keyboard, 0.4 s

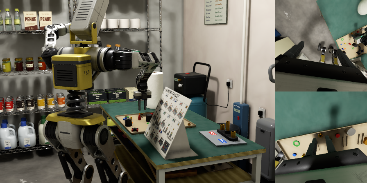R 21 530 2123, -2 100 7, 95 0 32, 29. L -312 172 2227, 0 100 0, 91 0 -41, 110. Base. Camera 581, 0 19 98, 100 2 0

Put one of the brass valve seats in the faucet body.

R> a1 f8
